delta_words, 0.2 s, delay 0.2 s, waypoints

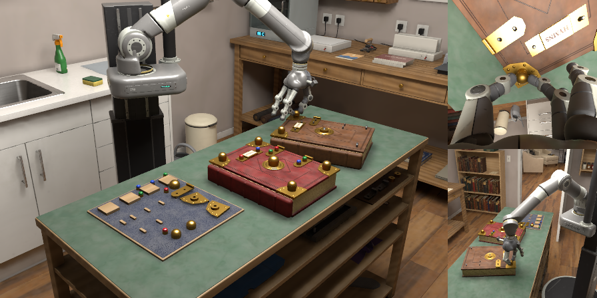R 306 649 1812, 0 100 0, -86 0 -51, 20, tips 0 -23 175, 30 95 176, 0 20 177, -30 94 176. Base. Camera 1616, 0 42 91, 100 0 0

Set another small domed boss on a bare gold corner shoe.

R down 1 tipaway 0 open 7t500496500i500501499m500504500r500500500
